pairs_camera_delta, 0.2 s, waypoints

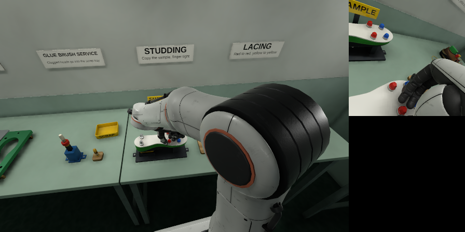R -27 117 800, 0 75 66, 67 -49 56, 22, tips 21 45 177, 34 88 178, 9 88 178, -14 57 93, -31 56 84. Base. Camera 761, 0 -75 -67

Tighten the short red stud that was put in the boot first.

position x=+2 y=+1 z=+0 rotation rx=+0.0 ry=-10.4 rz=-9.4 grip=+1 thumb thumb_x=+0 thumb_y=+0 thumb_z=+0 index index_x=+0 index_y=-1 index_z=+0 middle middle_x=+0 middle_y=+0 middle_z=+0 ring ring_x=+0 ring_y=+0 ring_z=+1 little little_x=+0 little_y=+0 little_z=+1 | base forward=+0 left=+0 turn_left=+0.0
